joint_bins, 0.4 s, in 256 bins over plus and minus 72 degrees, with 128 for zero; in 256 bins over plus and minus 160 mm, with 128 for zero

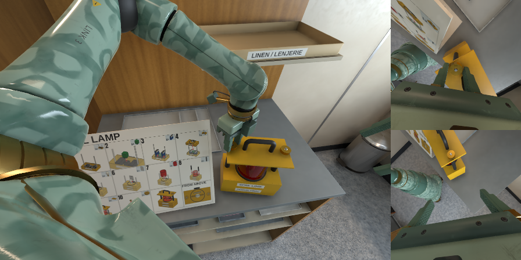R joints 91 24 -80 55 -102 107 70, 572 -122 289, -16 47 -87, 95 31 0, 110. L joints 118 32 -130 108 124 -71 162, 437 174 211, -1 0 -100, 98 -20 -1, 34. Torso joints 411. Base. Head 39 46. Camera 106 51 619, 54 44 -72, 63 -78 0

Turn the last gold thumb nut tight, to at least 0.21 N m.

128 128 128 128 128 128 128 255 117 135 143 129 123 114 53 57 128 128 128 128 128 128
